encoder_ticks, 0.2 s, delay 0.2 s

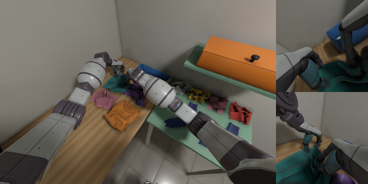R joints 50 20 -45 90 12 -61 68, 808 6 50, 18 38 -91, 97 -24 9, 0, tips 24 47 153, 32 66 155, 3 60 154. L joints 65 9 -30 51 46 -59 -31, 926 67 30, 4 -1 -100, -74 67 -3, 46, tips 21 -26 153, 30 -92 155, 6 -93 154. Torso joints 525. Base. Head -7 51. Camera 156 -9 694, 62 -8 -78, -12 -99 0
2621,2275,1535,3074,2181,1359,2827,0,24,47,153,32,66,155,3,60,154,2791,2154,1708,2631,2566,1378,1700,46,21,-26,153,30,-92,155,6,-93,154,525,0,0,2048,1969,2631

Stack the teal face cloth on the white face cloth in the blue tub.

2621,2275,1534,3073,2182,1359,2826,0,26,83,137,28,41,143,6,50,148,2791,2149,1709,2613,2570,1390,1688,51,22,-22,153,30,-94,155,6,-93,155,525,0,0,2048,1968,2631
